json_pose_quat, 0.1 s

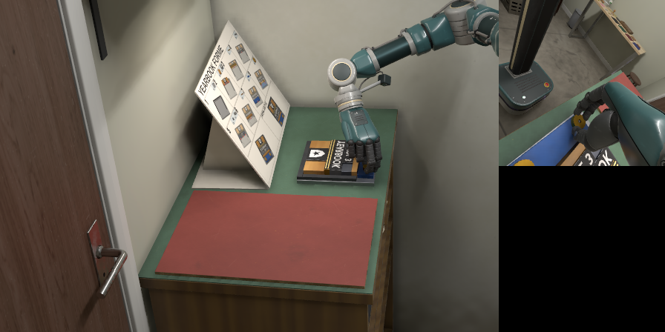R 381 -338 37, -2 7 -100, -33 94 7, 15, tips 14 32 123, 24 62 126, 5 62 125, -10 40 62, -21 40 56. Base. Camera 475 1349 1096, 9 -85 -52, -99 -6 -9
{"arm": {"position": [0.381, -0.338, 0.037], "rotation": [0.003, 0.169, -0.985, -0.037], "gripper": 0.015, "thumb": [0.014, 0.032, 0.123], "index": [0.024, 0.062, 0.126], "middle": [0.005, 0.062, 0.125], "ring": [-0.010, 0.040, 0.062], "little": [-0.021, 0.040, 0.056]}, "base": [0.000, 0.000, 0.000]}

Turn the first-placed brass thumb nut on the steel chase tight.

{"arm": {"rotation": [0.004, 0.161, -0.986, -0.037], "gripper": 0.000, "thumb": [0.019, 0.059, 0.113], "index": [0.021, 0.045, 0.120], "middle": [0.005, 0.049, 0.118], "ring": [-0.010, 0.040, 0.059], "little": [-0.021, 0.041, 0.054]}}
